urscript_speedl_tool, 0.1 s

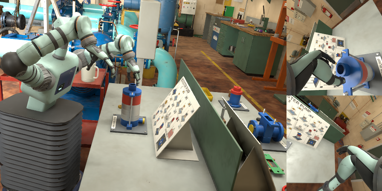R -141 335 1082, -1 100 1, 88 1 -47, 81, tips 13 -23 96, 18 100 97, 3 101 98. L -6 443 1345, 5 98 20, -69 -11 72, 33, tips 13 -8 105, 13 -70 105, 6 -37 62. Base. Camera 690, 4 36 93, 99 -10 0

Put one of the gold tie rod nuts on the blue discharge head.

speedl(in_tool([0.000, 0.000, 0.000, 0.00, 0.00, 0.00]), a=5) # right
rq_move(0) # right
set_thumb([0.000, 0.000, 0.000]) # right
set_index([0.000, 0.000, 0.000]) # right
set_middle([0.000, 0.000, 0.000]) # right
speedl(in_tool([-0.023, 0.016, -0.116, 0.00, 0.00, 0.00]), a=5) # left
rq_move(151) # left
set_thumb([0.000, 0.000, 0.000]) # left
set_index([0.000, 0.000, 0.000]) # left
set_middle([0.000, 0.000, 0.000]) # left
set_base([0.000, 0.000, 0.00])
